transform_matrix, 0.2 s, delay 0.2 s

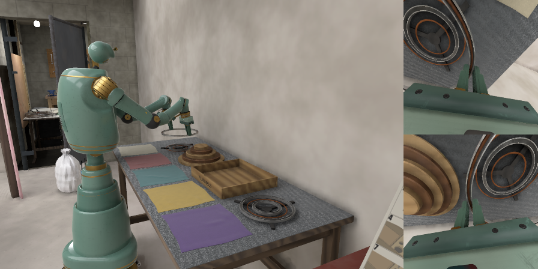R 590 -123 134, 19 1 -98, -7 100 -1, 10. L 566 128 133, 19 2 -98, -8 100 1, 10. Base. Camera -234 -1781 540, 47 85 -22, 87 -49 -1
right matrix: -0.979 -0.072 0.192 0.590 -0.072 0.997 0.006 -0.123 -0.192 -0.008 -0.981 0.134; gripper: 0.010
left matrix: -0.978 -0.084 0.191 0.566 -0.081 0.996 0.022 0.128 -0.192 0.006 -0.981 0.133; gripper: 0.010
base: 0.000 0.000 0.000

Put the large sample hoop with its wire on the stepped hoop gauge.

right matrix: -0.978 -0.084 0.192 0.590 -0.084 0.996 0.008 -0.122 -0.192 -0.008 -0.981 0.139; gripper: 0.000
left matrix: -0.977 -0.092 0.191 0.567 -0.090 0.996 0.021 0.128 -0.192 0.003 -0.981 0.139; gripper: 0.000
base: 0.000 -0.001 0.000
